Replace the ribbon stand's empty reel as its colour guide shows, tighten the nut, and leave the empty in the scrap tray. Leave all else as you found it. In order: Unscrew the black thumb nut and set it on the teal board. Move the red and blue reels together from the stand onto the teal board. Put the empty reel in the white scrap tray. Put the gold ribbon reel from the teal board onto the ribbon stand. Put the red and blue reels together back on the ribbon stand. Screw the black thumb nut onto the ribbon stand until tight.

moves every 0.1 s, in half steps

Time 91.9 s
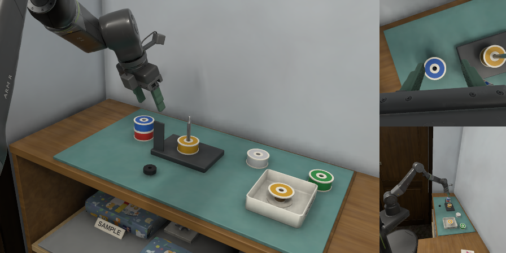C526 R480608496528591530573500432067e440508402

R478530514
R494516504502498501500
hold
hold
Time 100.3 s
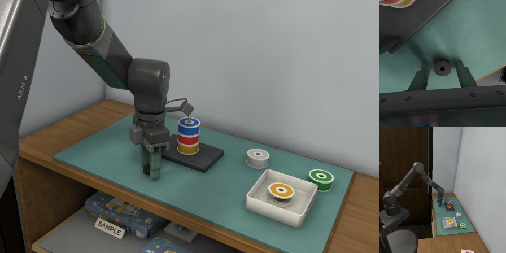C526 R484631451500600500545500411048e452505396

R498498499500500500460
R498498499500500500460
R499498497500500500460
R499498497500500500465
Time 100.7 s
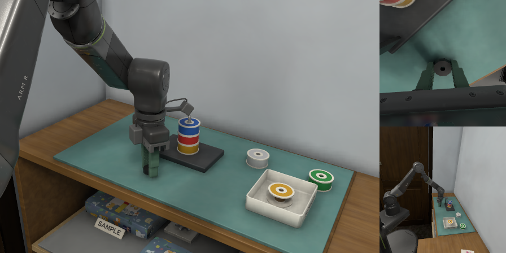C526 R484631451500600500545500411030e452505397

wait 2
R499484497
R499460497
R504434502
R510414507500502500500
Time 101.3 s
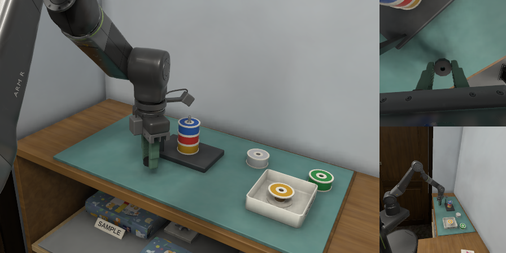C526 R484624451500600500545500411030e451501393

R520410520500506500500
R534420535500506500500
R550436549500506500500
R559452560500508500500
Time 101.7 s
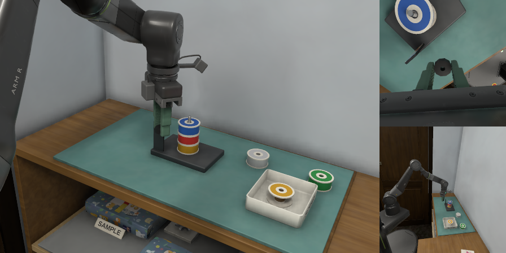C526 R492606459500600500541500409030e453499390

R561464563501508498500
R561470563501506498500
R549484551500506500500
R532506530
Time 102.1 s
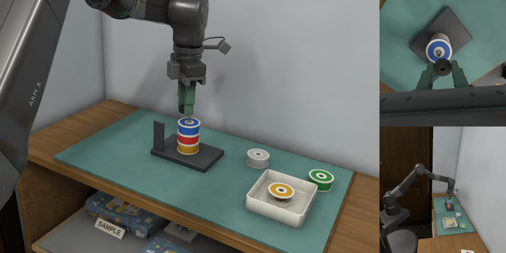C526 R504600473500600499536499407030e459509398

R515514511
R503506503503500499500
hold
hold
